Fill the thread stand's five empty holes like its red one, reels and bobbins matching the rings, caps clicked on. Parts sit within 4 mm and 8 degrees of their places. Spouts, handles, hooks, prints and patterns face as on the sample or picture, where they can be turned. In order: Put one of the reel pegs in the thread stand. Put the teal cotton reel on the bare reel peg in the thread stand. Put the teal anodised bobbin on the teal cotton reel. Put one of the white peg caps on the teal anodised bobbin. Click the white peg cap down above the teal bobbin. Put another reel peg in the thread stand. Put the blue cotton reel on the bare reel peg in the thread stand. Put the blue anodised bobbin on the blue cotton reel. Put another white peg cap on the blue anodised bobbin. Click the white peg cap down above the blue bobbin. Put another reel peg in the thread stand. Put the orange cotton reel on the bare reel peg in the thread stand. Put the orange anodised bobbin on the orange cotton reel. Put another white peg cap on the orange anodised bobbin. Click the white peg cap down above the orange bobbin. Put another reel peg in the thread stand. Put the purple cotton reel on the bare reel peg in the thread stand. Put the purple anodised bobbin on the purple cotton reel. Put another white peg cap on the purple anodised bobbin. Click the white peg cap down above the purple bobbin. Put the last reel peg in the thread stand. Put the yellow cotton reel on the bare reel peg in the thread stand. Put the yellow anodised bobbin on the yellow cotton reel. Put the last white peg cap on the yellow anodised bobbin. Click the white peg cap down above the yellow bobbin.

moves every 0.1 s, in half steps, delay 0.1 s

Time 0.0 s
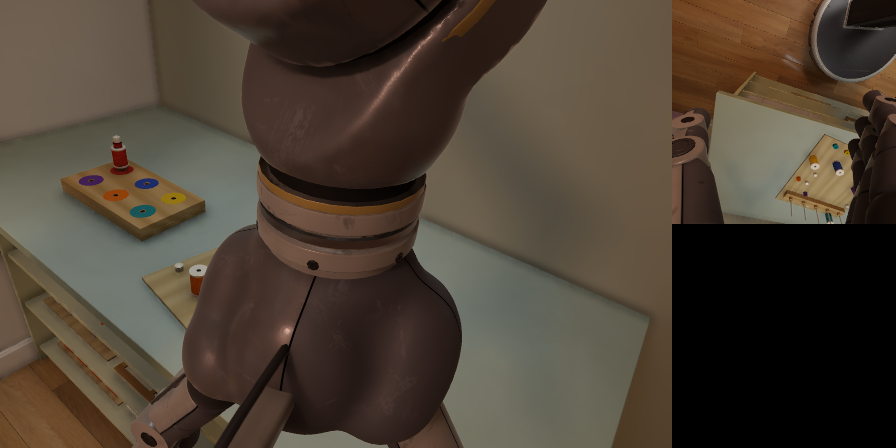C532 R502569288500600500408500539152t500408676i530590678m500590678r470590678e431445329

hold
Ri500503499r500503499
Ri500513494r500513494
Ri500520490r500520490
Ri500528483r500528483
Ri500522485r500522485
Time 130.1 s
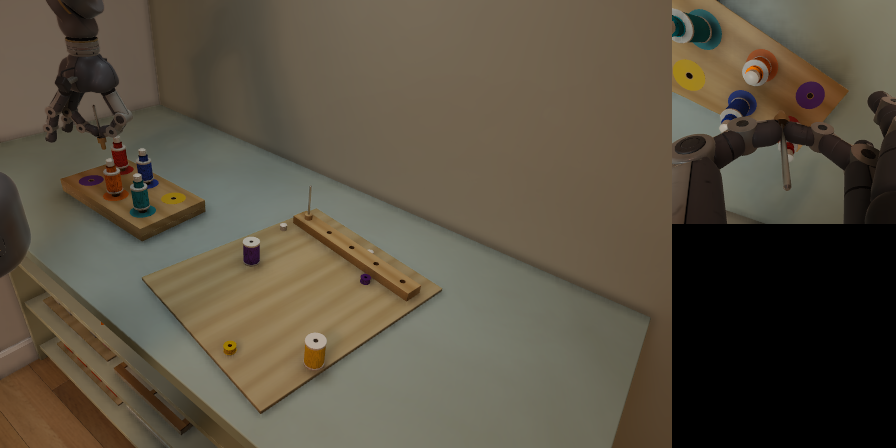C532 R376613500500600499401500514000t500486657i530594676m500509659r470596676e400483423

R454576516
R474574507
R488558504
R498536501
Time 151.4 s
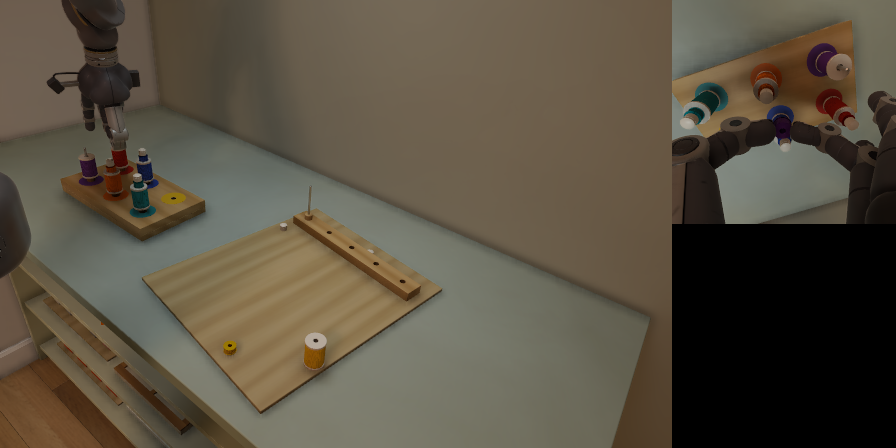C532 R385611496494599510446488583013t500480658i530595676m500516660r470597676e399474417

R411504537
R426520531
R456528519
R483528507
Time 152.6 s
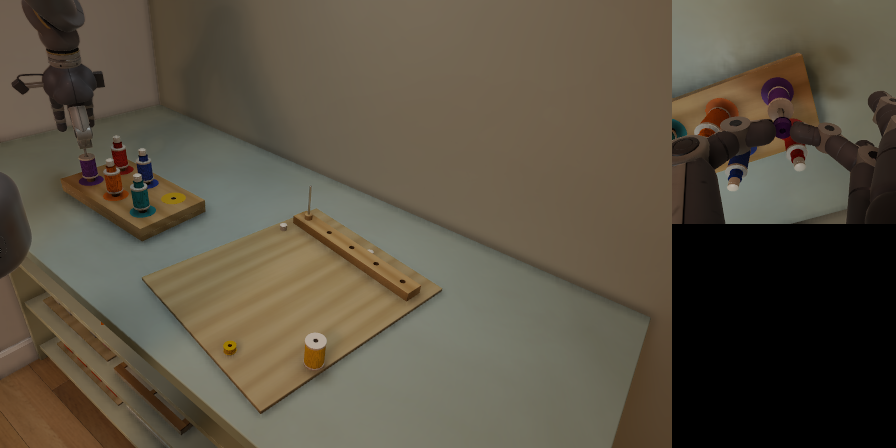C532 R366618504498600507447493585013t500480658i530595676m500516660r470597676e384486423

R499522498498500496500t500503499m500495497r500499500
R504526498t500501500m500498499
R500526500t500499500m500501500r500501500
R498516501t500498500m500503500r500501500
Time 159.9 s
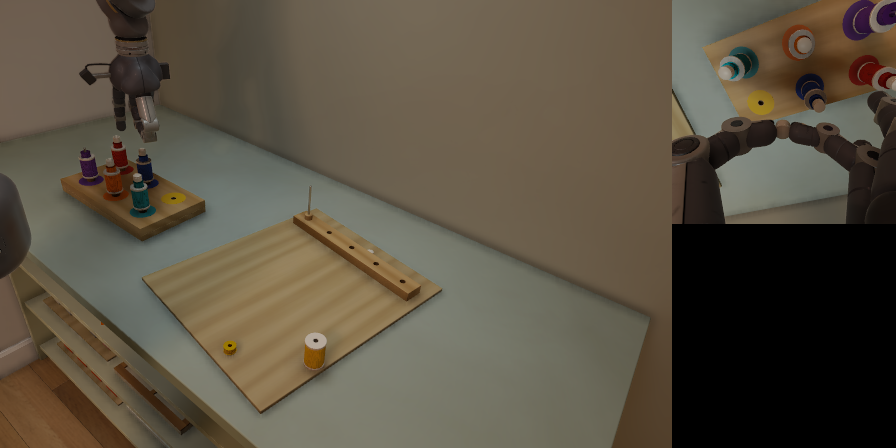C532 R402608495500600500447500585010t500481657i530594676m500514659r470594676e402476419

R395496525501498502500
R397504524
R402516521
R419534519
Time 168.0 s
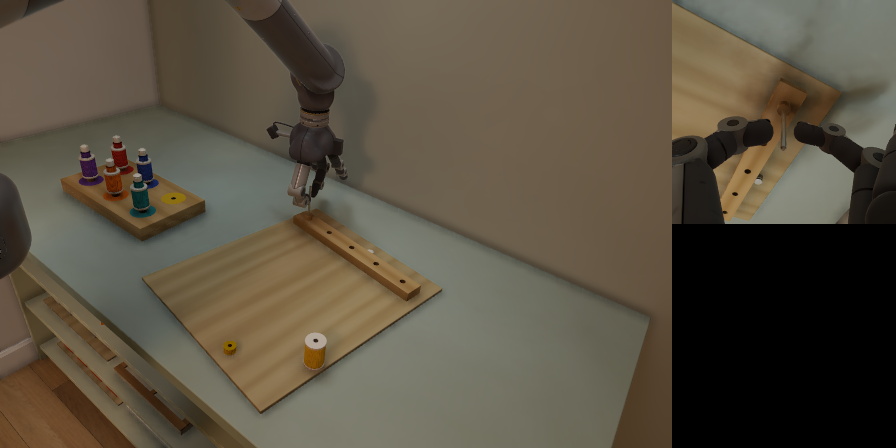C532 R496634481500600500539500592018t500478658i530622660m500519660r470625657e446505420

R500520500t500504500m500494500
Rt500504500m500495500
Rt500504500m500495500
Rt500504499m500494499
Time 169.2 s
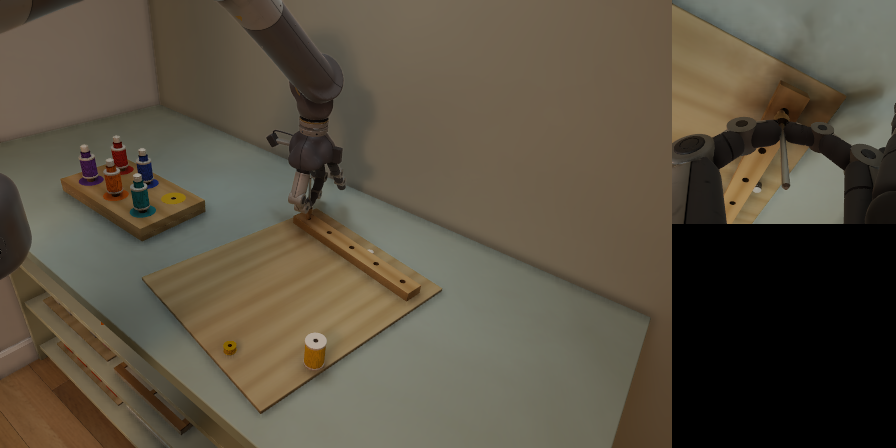C532 R496634481500600500539499592001t500485657i530614666m500509659r470616665e446505420

R428458509498528501500t500505498i500494504r500492505
R404476511500534500500i500494504r500496502
R395492511500536500500i500494503
R394498509498538501500t500504498i500496502r500496502
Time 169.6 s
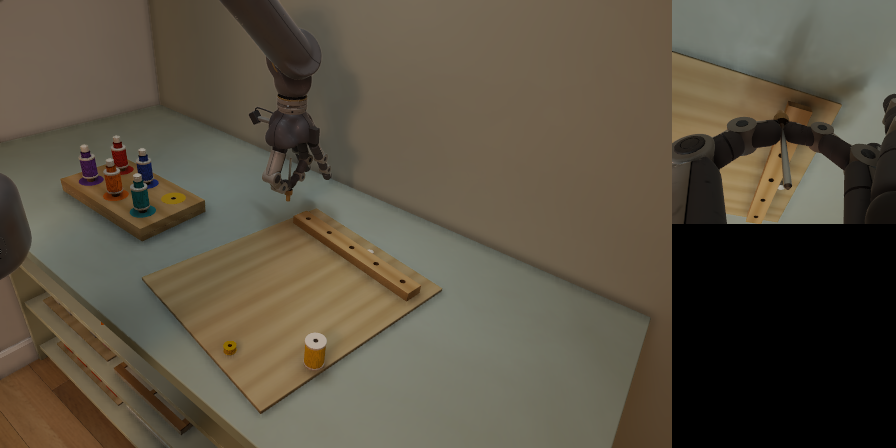C532 R482625483500600501556499583000t500486657i530607671m500509659r470606671e435494421

R393498512498538501500i500498501r500494504
R393498512498536501500i500496502r500493504
R392498510500536500500
R395498511500538500500r500499500
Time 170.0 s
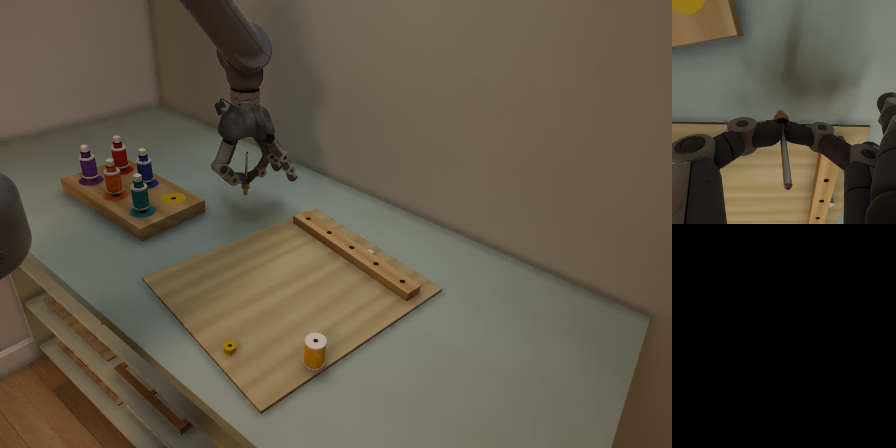C532 R458625485500600500577500564000t500486657i530602673m500509659r470601674e419489424

R392498510498538501500i500497501r500499500
R395498511498536501500
R395502511500534500500i500498501r500497501
R409516508500530500500i500498501r500497501
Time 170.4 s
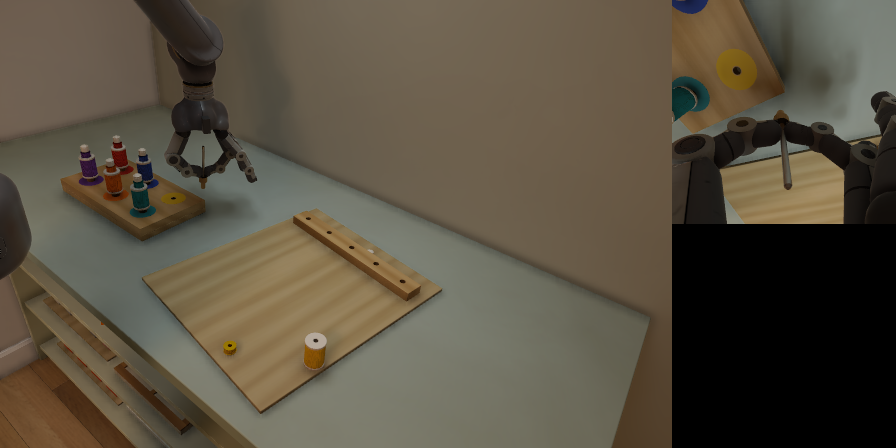C532 R435625488500600500592500539000t500486657i530597676m500509659r470598675e402487425

R427530508500522500500
R458534507500512500500
R483528502501506502500
R497516499
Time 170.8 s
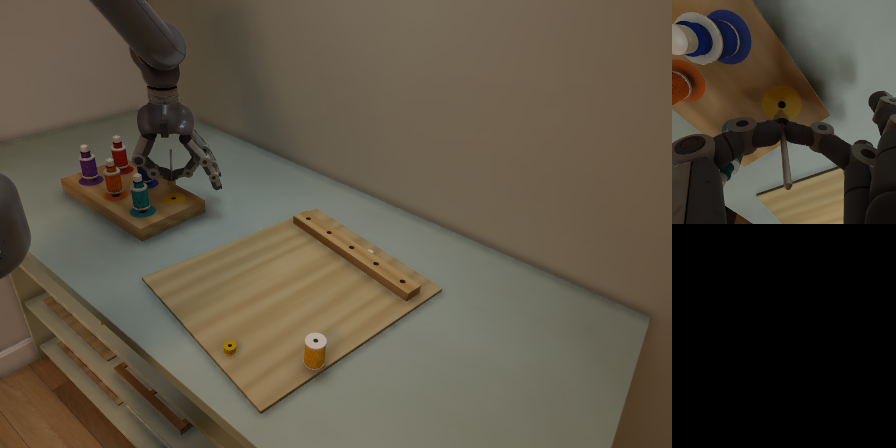C532 R419630490500600499597500522000t500486657i530595676m500509659r470595676e390491426

hold
hold
hold
R502502499501500497500
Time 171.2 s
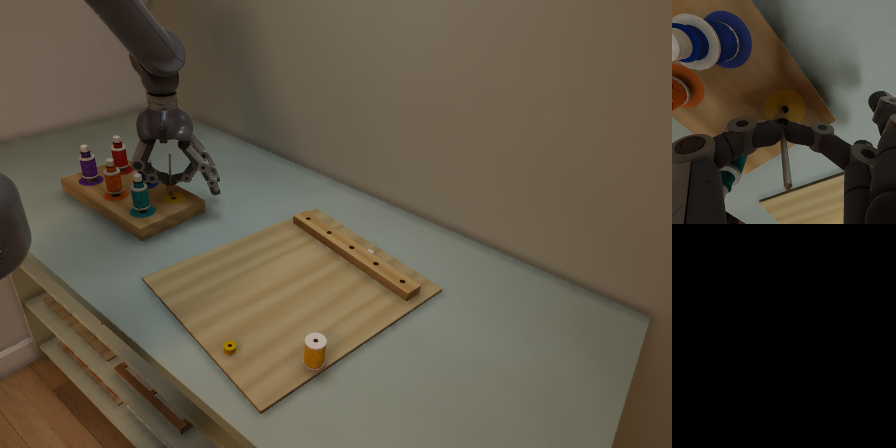C532 R418632490500600500598500521000t500486657i530595676m500509659r470595676e391492427

R503506501502500492500
R501508502503500489500
R501510502501500490500
R502510499502500495500
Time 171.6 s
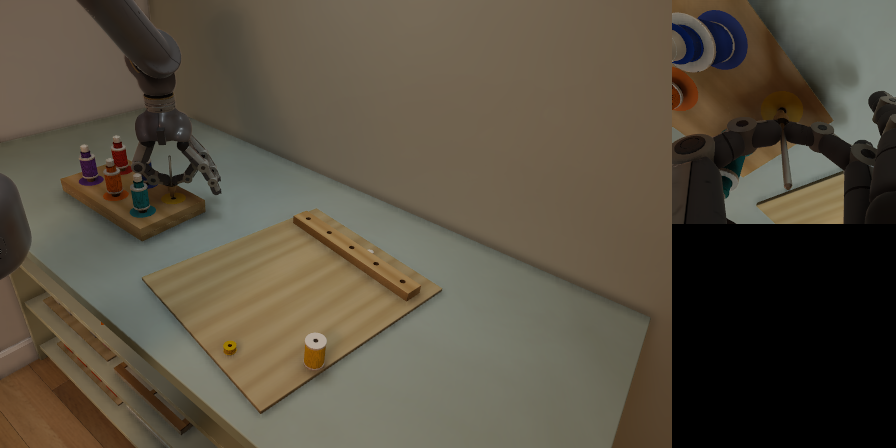C532 R418633490505600501598495521000t500486657i530595676m500509660r470595676e386493427

R502512499
R500512500
R500512500
R500510500
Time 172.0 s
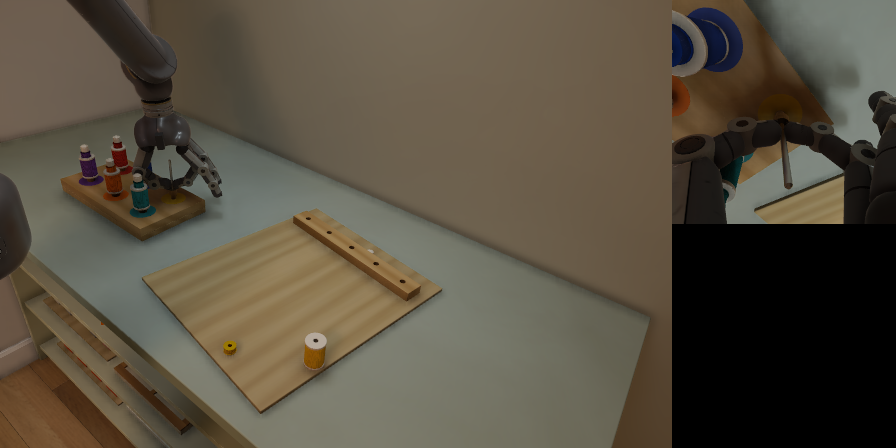C532 R419636490507600502597493521000t500486657i530595676m500509660r470595676e386494427

R500510500
R500510500
R500512500
R502512499e493512504
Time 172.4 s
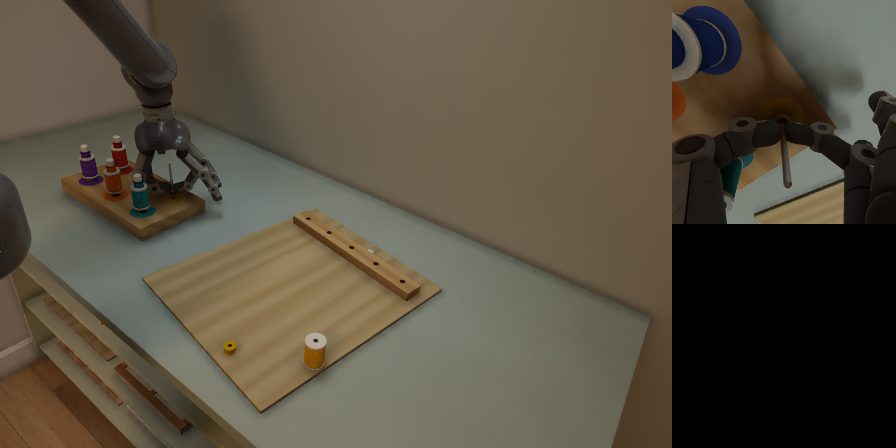C532 R419638490507600502597493521000t500486657i530595676m500509659r470595676e386496428

R500512500e493512504
R500514500
R500518500
R500520500
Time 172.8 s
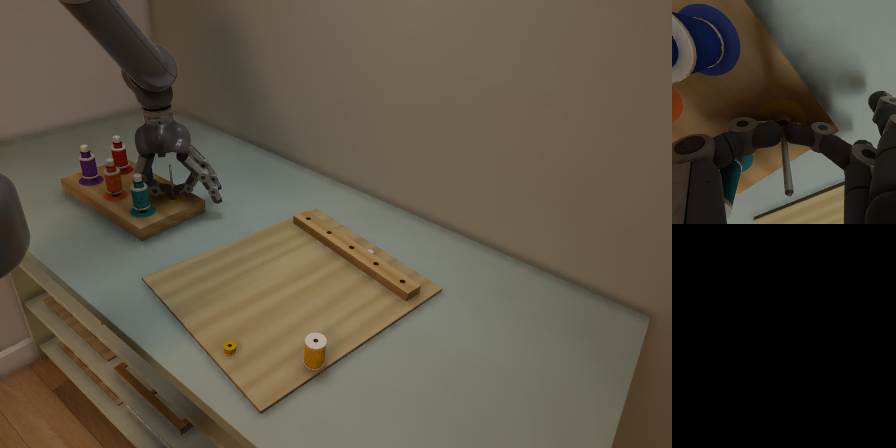C532 R419639490507600502597493521000t500486656i530595676m500509659r470595676e386498429

R500522500
hold
hold
R502514499t500502501m500494499r500499500
R502508499t500501500m500498500r500499500
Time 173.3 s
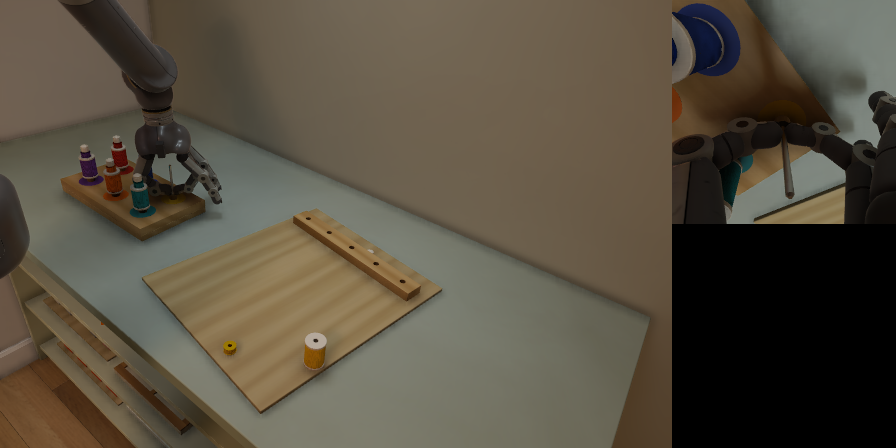C532 R419640490506600502597493521000t500486654i530595676m500510657r470595676e386498429

R500498500t500499500m500501500r500501500
R500490500t500498500m500502500r500501500
R500488500t500497500m500503500
Rt500497500m500503500
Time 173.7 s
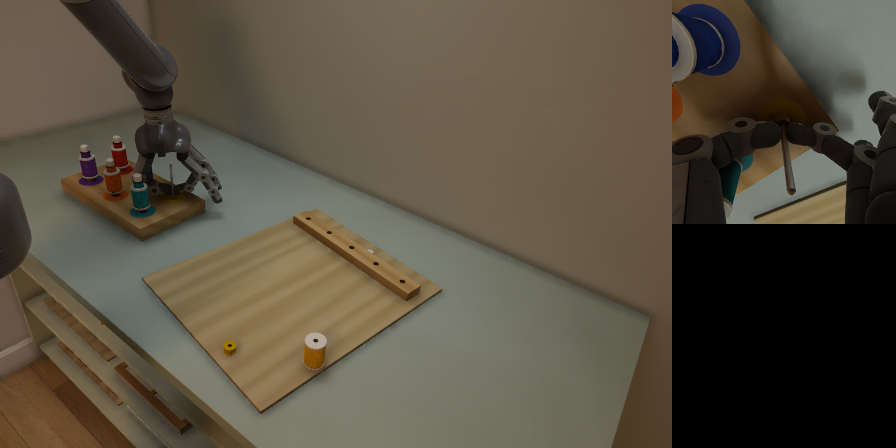C532 R419639490507600502597493521003t500485655i530595676m500511658r470596676e386497428

Rt500497500
Rt500498501i500511494m500504501r500511494
Rt500498502i500517491m500504501r500517491
R500496500t500498502i500517490r500517490
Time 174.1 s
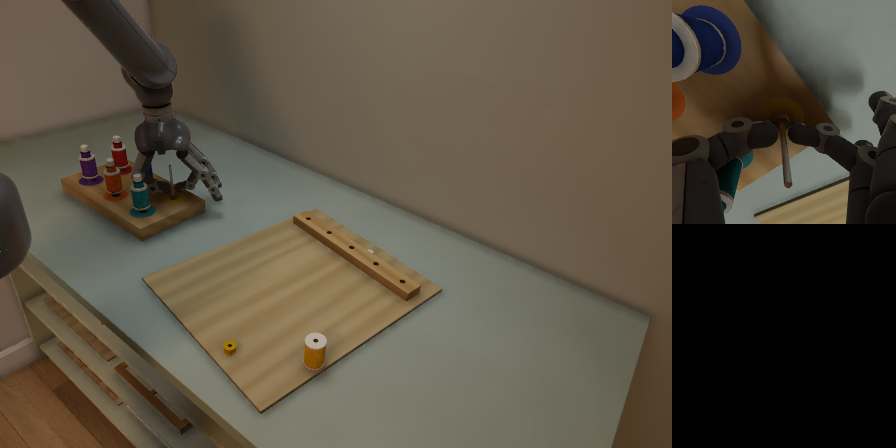C532 R419638490507600502597493521009t500482655i530597675m500515658r470597675e385496428

R500482500t500498502i500515489m500502501r500516489
R500460500i500511491r500512491
R502430499i500511491m500501501r500510492
R504410498
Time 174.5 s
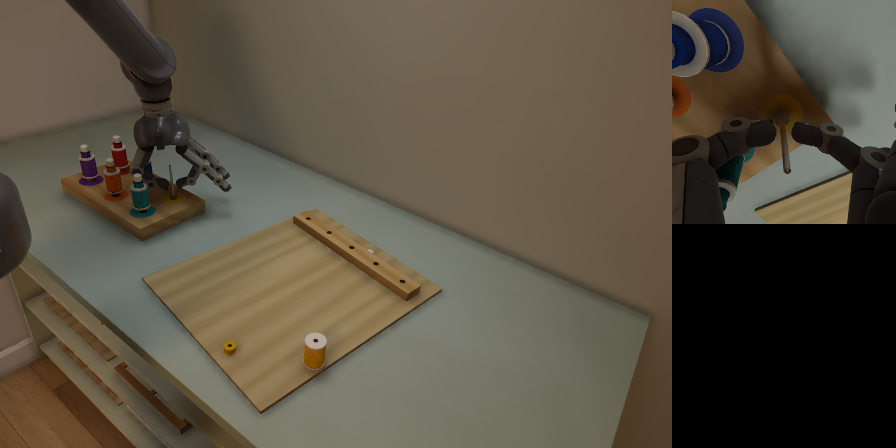C532 R419634490507600502597493521014t500480657i530617663m500518659r470619662e385493427

R508410489
R515426478t500496500m500504500r500501499
R537452455t500487500i500501499m500513500
R554478432t500487500m500513500r500502498
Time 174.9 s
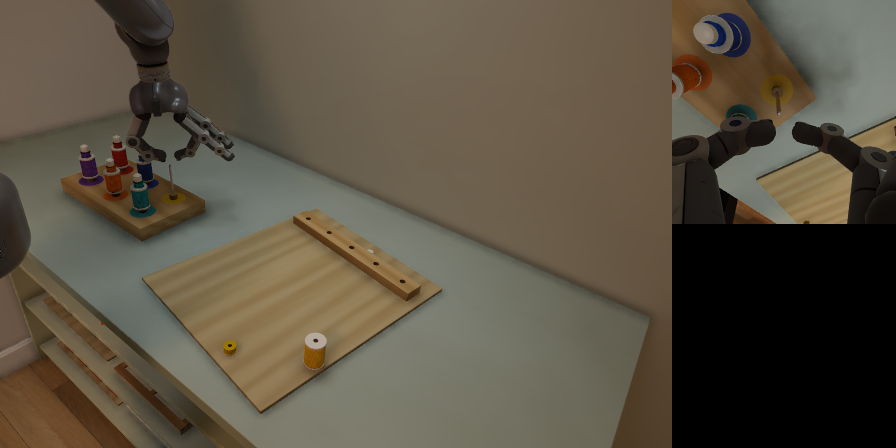C532 R421615488507600503597493521016t500479658i530624657m500519660r470623658e385480420

R564498420498500501500t500490500
R565506418
R565510418498500501500
R566510417
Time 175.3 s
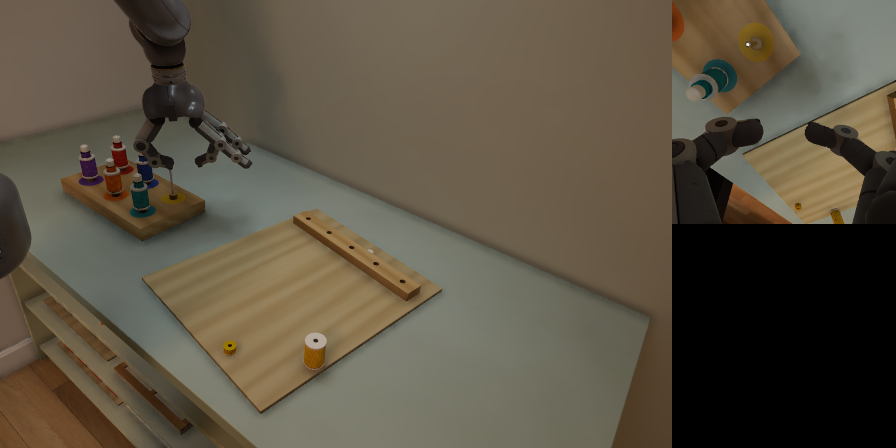C532 R433613471506600502597493521041t500467657i530624657m500531660r470623659e393471414

R566510417499500503500
R566510417
R566510417497500504500
R566508417
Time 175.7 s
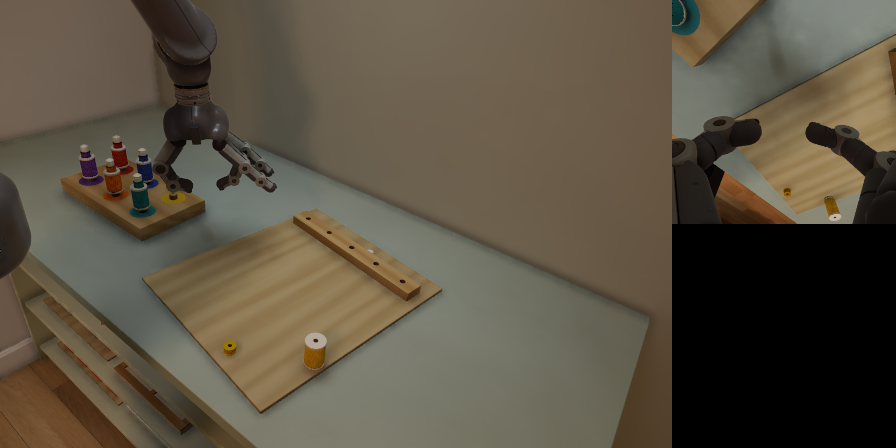C532 R448615453505600502598495522042t500466657i530625657m500532660r470623659e406465410

R565508418
R565510418
R566510417499502503500
R566510417
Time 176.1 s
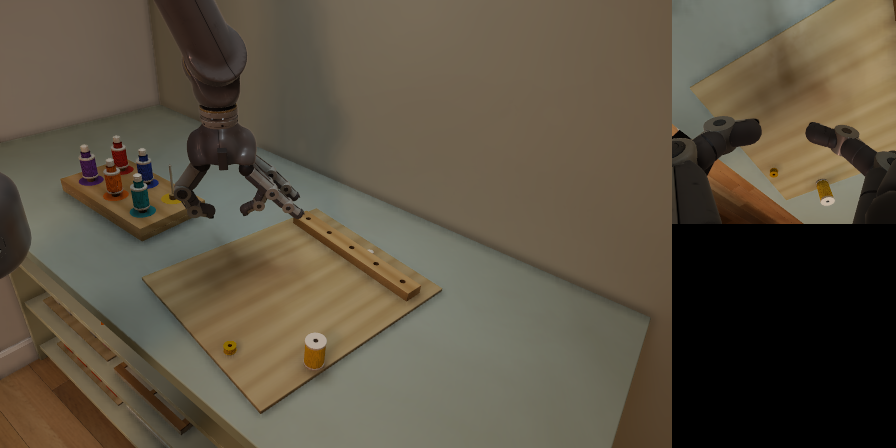C532 R462617434504600501598496522042t500466658i530625657m500532660r470623659e420462405

R566510417499500503500
R565508415
R565508418498500501500
R565510418
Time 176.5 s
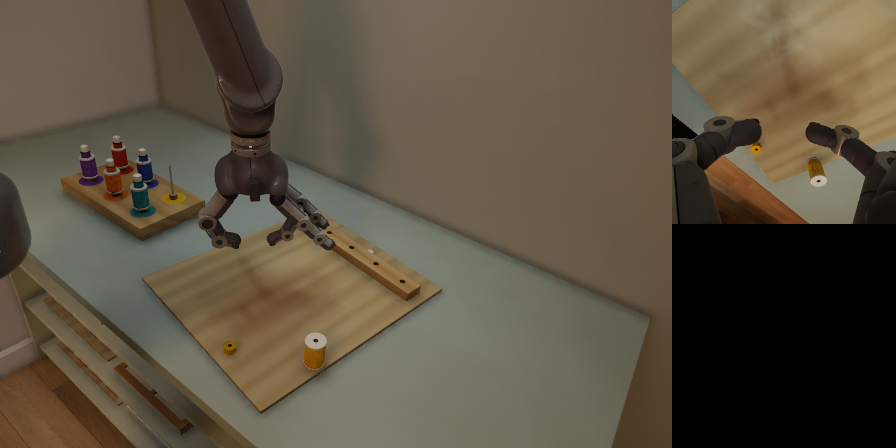C532 R477620416502600501598498522042t500466658i530625657m500532660r470623659e437462396

R566510417498500501500
R566510417499500503500
R565510418e556512461
R564514420
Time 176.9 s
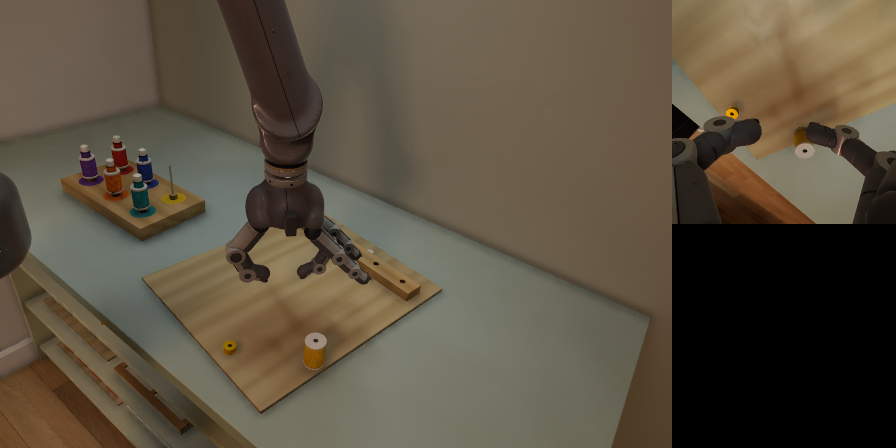C532 R491622397500600500598500522042t500466658i530625657m500532660r470623659e451463387

R553526433
R541536449
R522536470
R509528488
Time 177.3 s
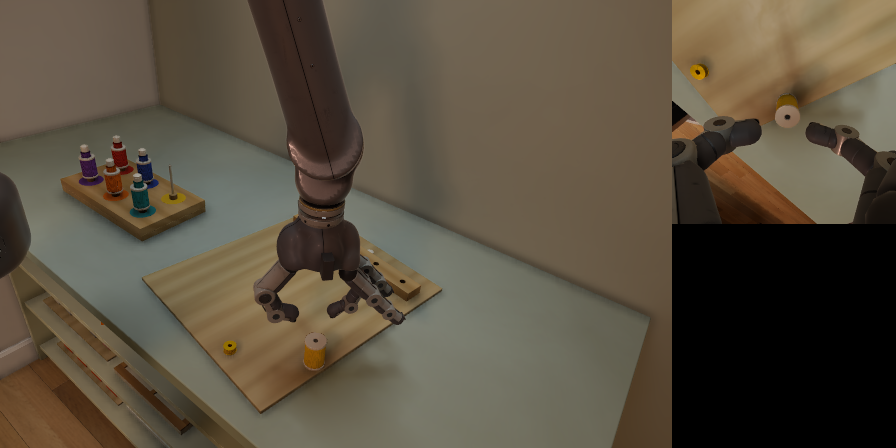C532 R503627382500600500598500522042t500466658i530625657m500532660r470623659e462468379

R501514497
R498504501
hold
hold
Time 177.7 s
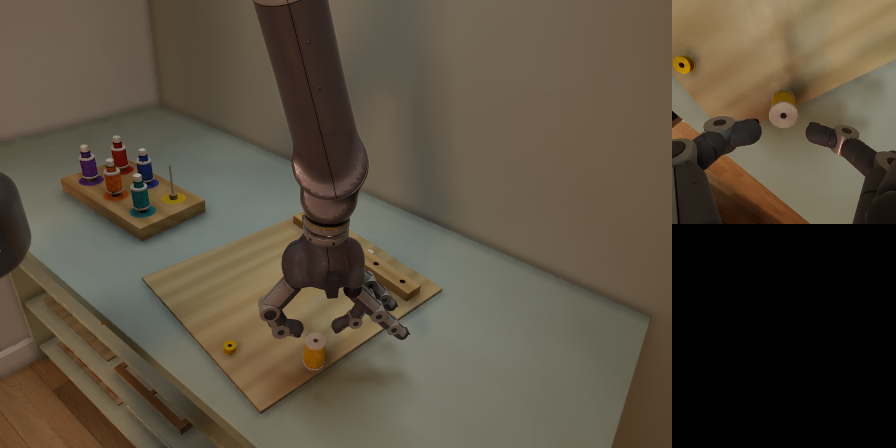C532 R504631381500600500598500522042t500466658i530625657m500532660r470623659e466471378

R499520503
R500540504t500506500m500496500r500502498
R501544502t500507500m500495500
R503534501m500495500
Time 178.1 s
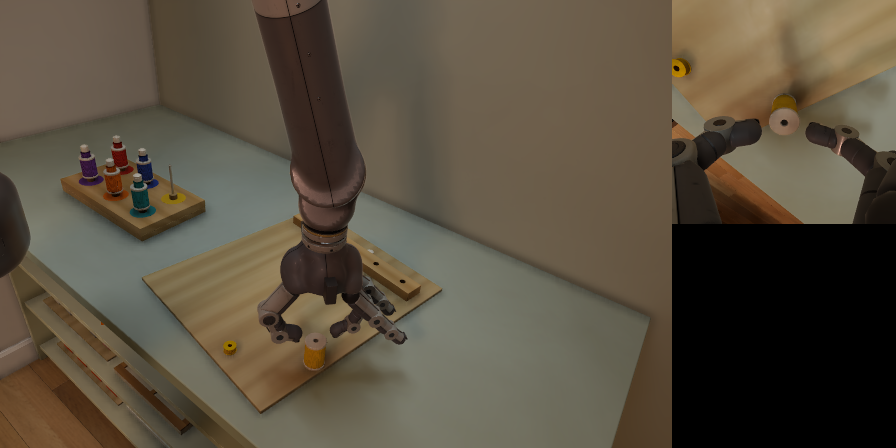C532 R504637381500600500598500522038t500468658i530625657m500530660r470623659e470476379

R497518499m500495500
Rt500502500m500495500
R500500500t500497500m500499500
Rt500499499i500498502m500497498r500502498
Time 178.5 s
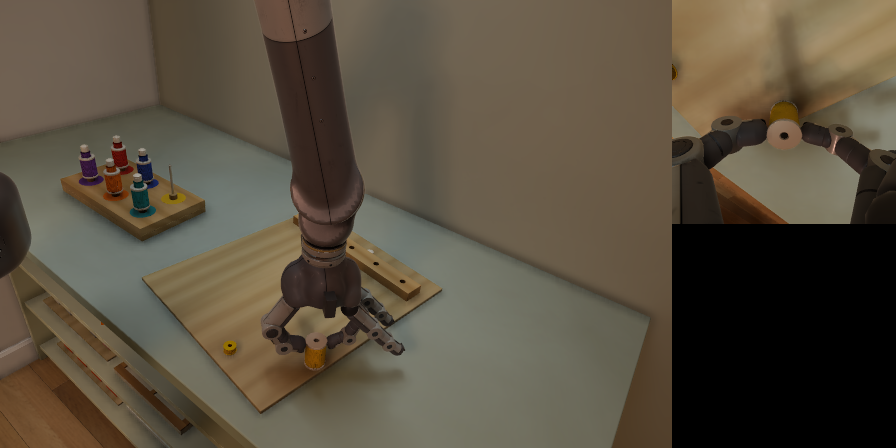C532 R504640381500600500598500522030t500472658i530625657m500526660r470622659e471478379

Rt500502498i500494505m500495497r500498502
Rt500505498i500493506m500493497r500494505
R500496500i500492506r500491507
R498480501t500506499i500492506m500493498r500491506
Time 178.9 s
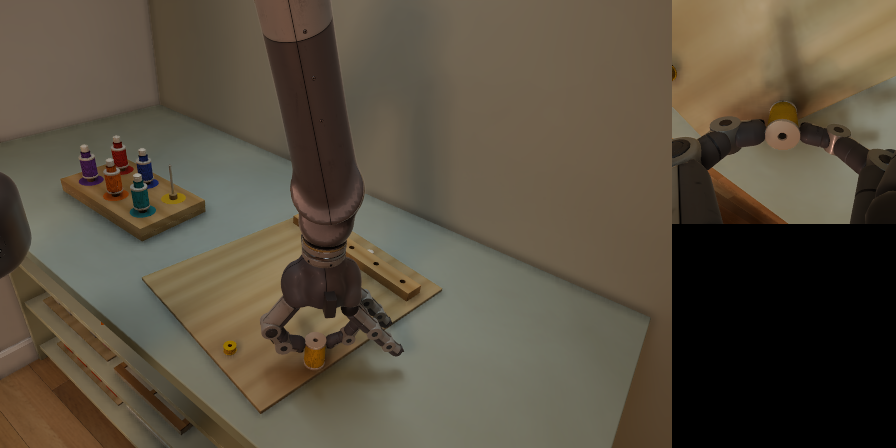C532 R504640381500600500598500522029t500472657i530619662m500524659r470617663e471478379

R493462508i500492506r500494504
R477448528i500492505m500492498r500498501
R459444551i500492505
R445456571t500505498i500492505m500491497r500503498
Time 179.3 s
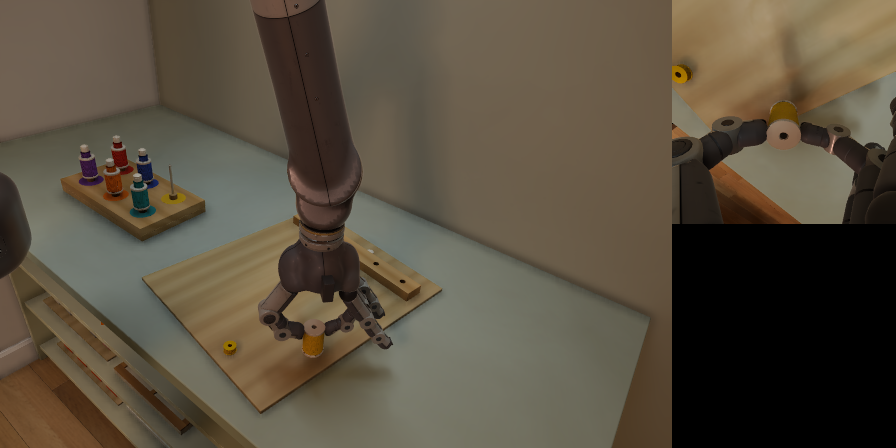C532 R502633384500600500598500522028t500473657i530611668m500524660r470605672e465472380

R434472581i500492505
R432482584i500492504
R435482585i500493504
R434482583i500494503
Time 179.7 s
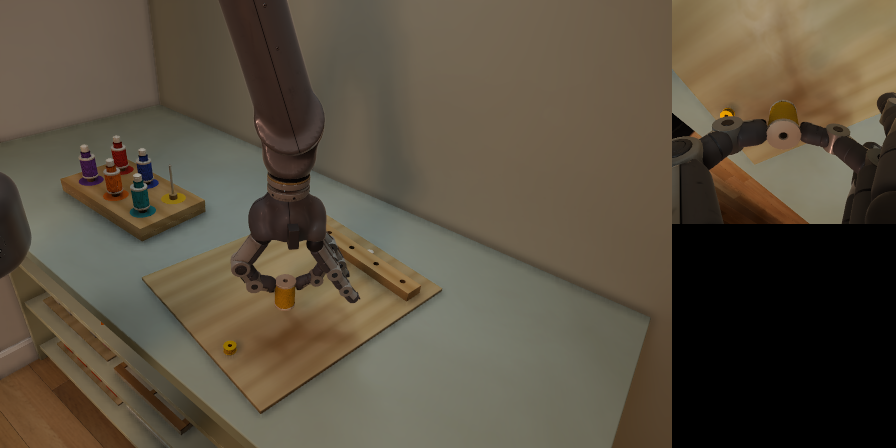C532 R488625401501600500598499522028t500473657i530601673m500524660r470604673e450466391

R434482583
R434480583501500502500
R434480583
R434482583
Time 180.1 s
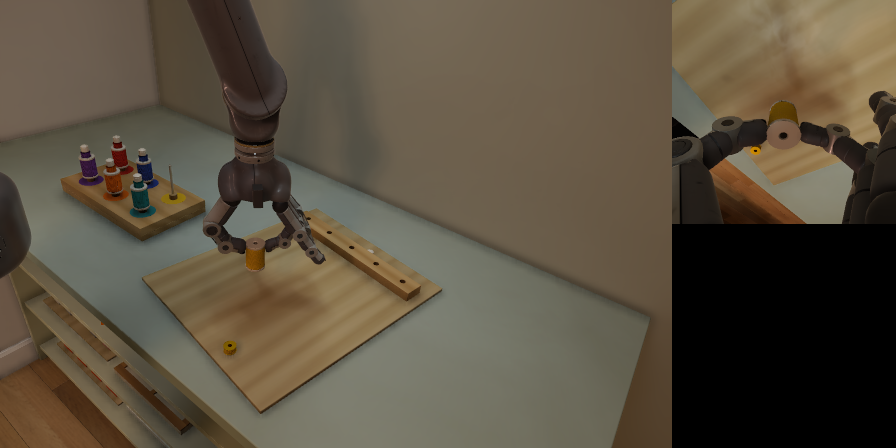C532 R474621420500600500598500521028t500473657i530595676m500524660r470604673e435464400

R435482585
R434482583
R434482583
R434482583
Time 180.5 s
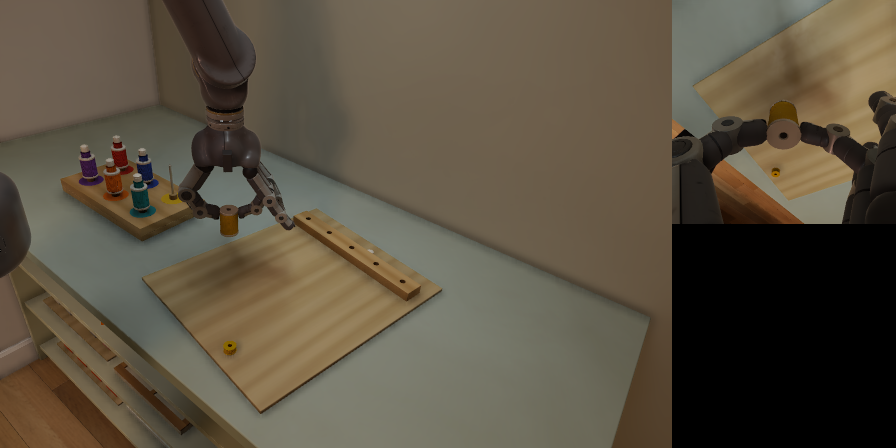C532 R459617438500600500598500521028t500473657i530595676m500524660r470604673e419464406

R432480584
R434480583
R434482583
R434482583
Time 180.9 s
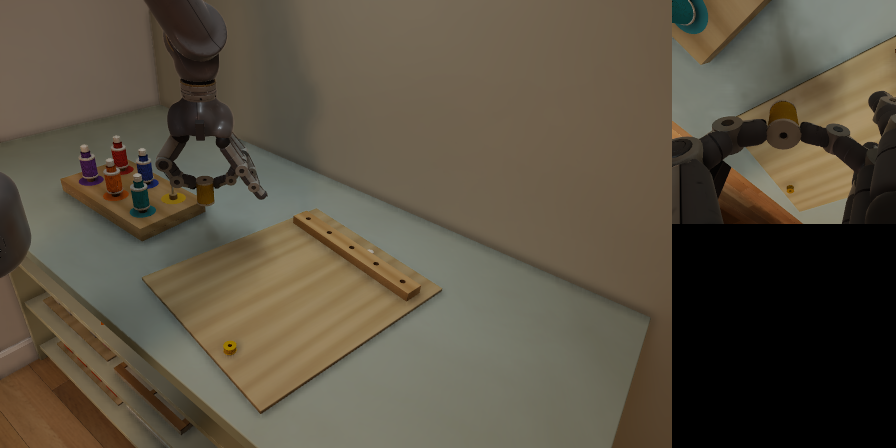C532 R444613457500600500598500521028t500473657i530595676m500524660r470604673e406466410

R435480585
R434482583
R435482582
R440488575
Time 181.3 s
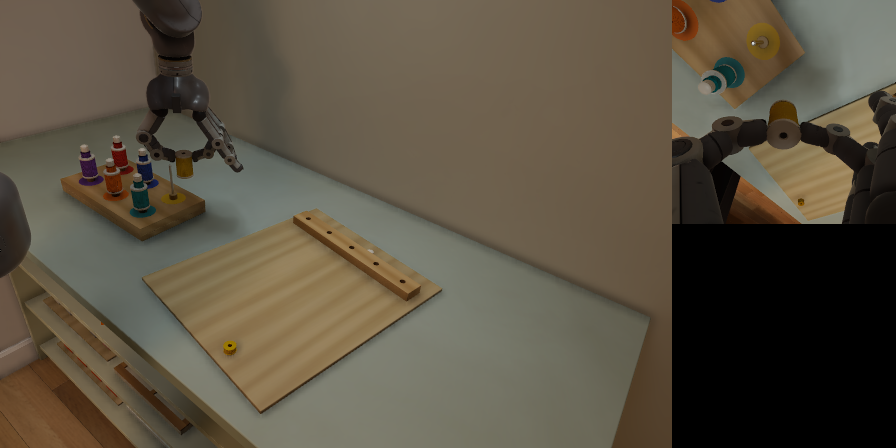C532 R430609476500600500598500521028t500473657i530595676m500524660r470604673e395470414

R452494562
R469506539
R485516519e489522513
R496514505
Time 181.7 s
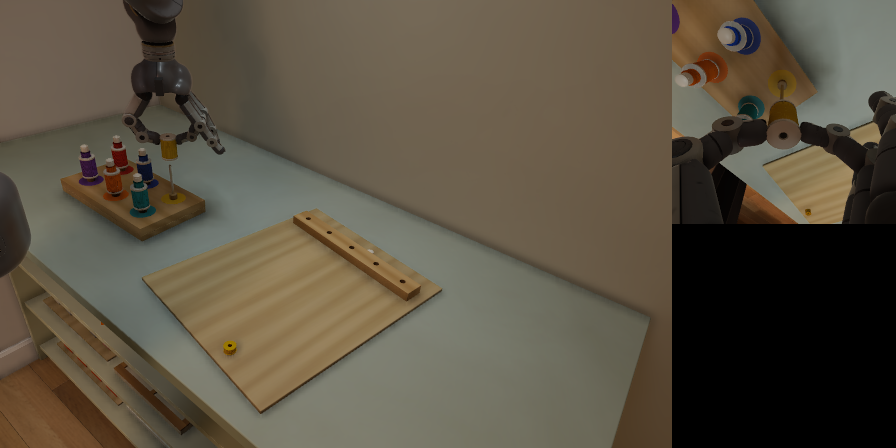C532 R419608489500600500598500521028t500473657i530595676m500524660r470604673e389476418

R500504500
hold
hold
R500510500
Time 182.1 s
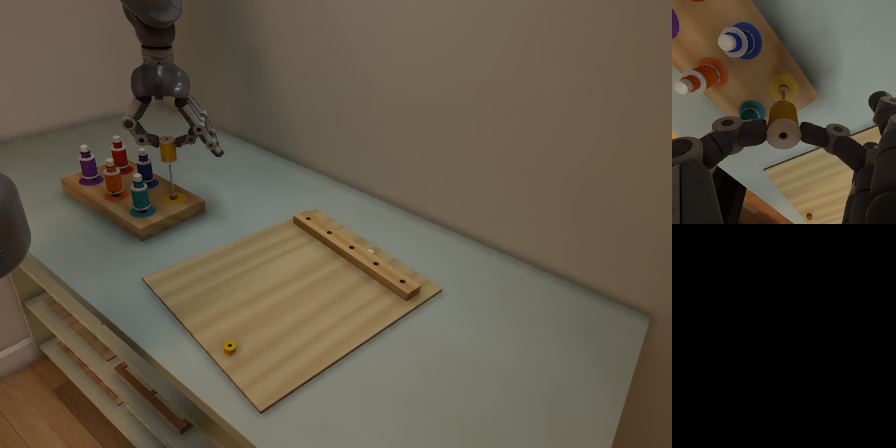C532 R419610490500600500598500521028t500473657i530595676m500524660r470604673e389478419

R500518500499500498500
R500522500
R500524500
R502538499
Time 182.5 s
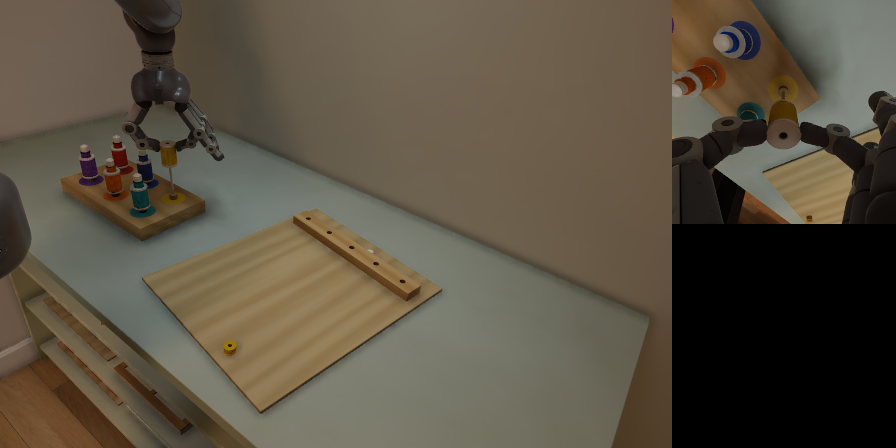C532 R418613490500600500598500521028t500473657i530595676m500524660r470604673e388480420

R502552499
R502560499
R500558500t500504499m500493498r500503498
R500544500t500501499m500498499r500501499
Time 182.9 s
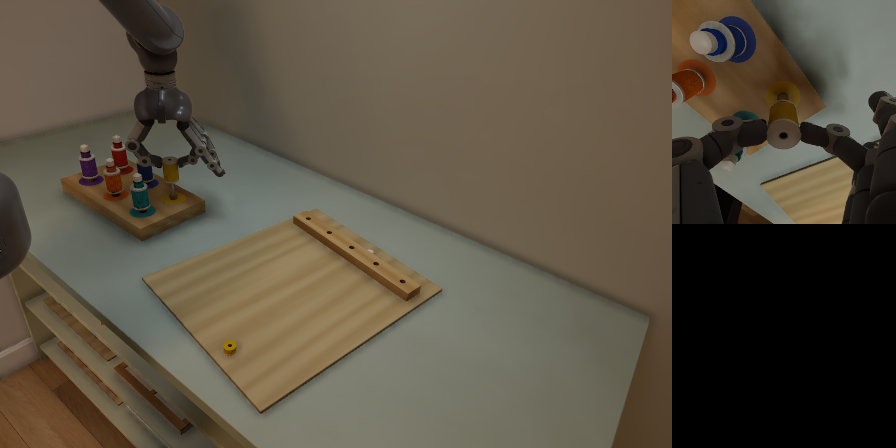C532 R419623490501600499598500521028t500473657i530595676m500524660r470604673e389487424

R499530498t500499500m500501500r500501500
R500514500t500498500m500502500
Rt500497500m500503500r500502499
Rt500495500m500504500
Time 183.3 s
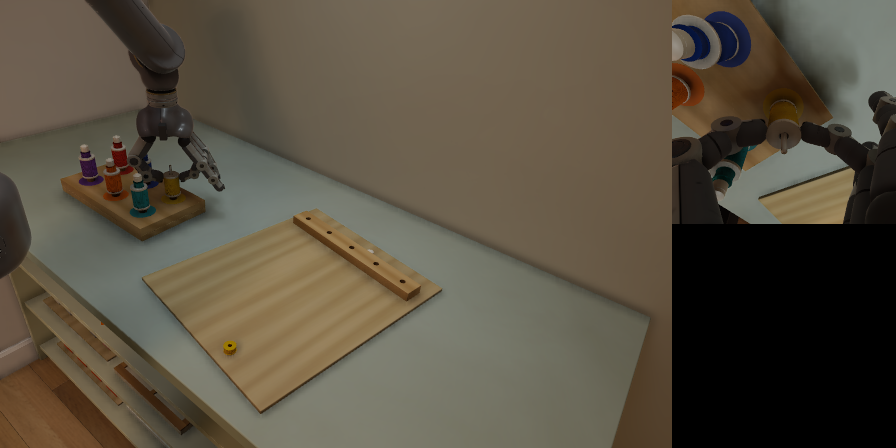C532 R419631490501600500598500521031t500472657i530595676m500526660r470603673e390491427

Rt500495500i500514492m500504499r500510493
Rt500497500i500519489r500510493
Ri500523485m500502500r500515489
R500496500i500517488
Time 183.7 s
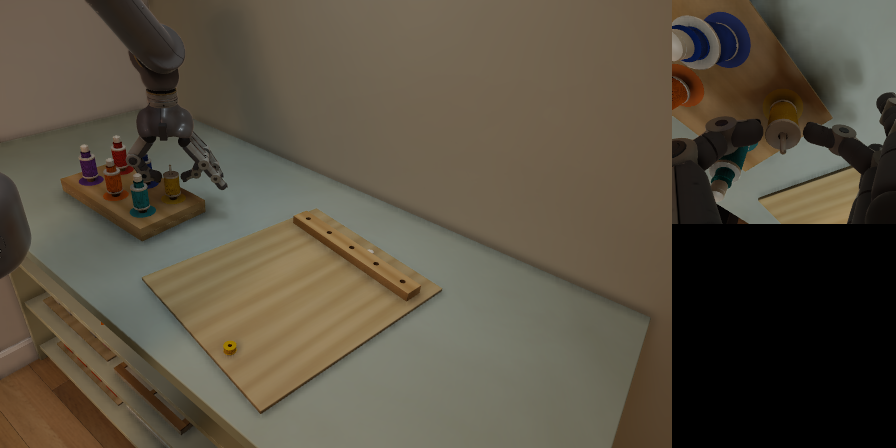C532 R419631490501600500598500521039t500467657i530606671m500530660r470611668e390491427

R500478500i500511492r500509493
R501458497i500506495r500506495
R503434494
R507420487499500498500t500505501m500496500
